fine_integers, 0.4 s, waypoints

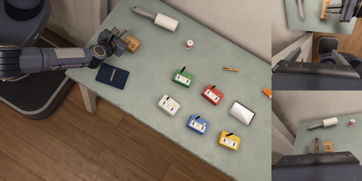R 517 237 100, 6 86 -50, 100 -8 -1, 8. L 339 291 277, 0 0 -100, 0 -100 0, 110. Camera 760 -273 1147, -7 30 -95, 85 52 10
51726,23738,9955,-16578,-15282,-9455,770,33884,29061,27667,31401,-13,-31,11000

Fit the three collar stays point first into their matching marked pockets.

51720,23678,10136,-17161,-16091,-8794,0,33863,29089,27671,31410,-12,-15,11000
